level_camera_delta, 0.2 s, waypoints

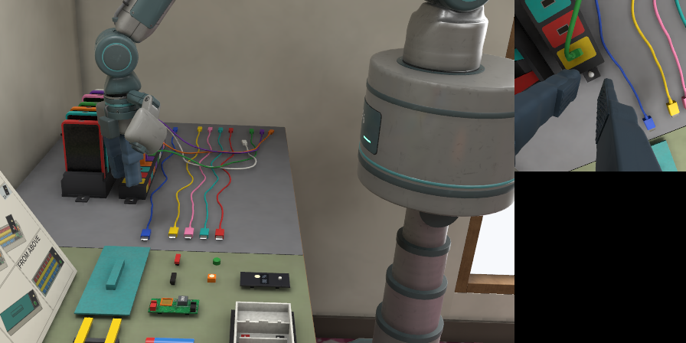R -224 480 1031, 6 100 3, 74 -2 -68, 25. Base. Camera 539, 2 40 91, 100 -4 0

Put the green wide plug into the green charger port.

R502502505497461503500 B500500500
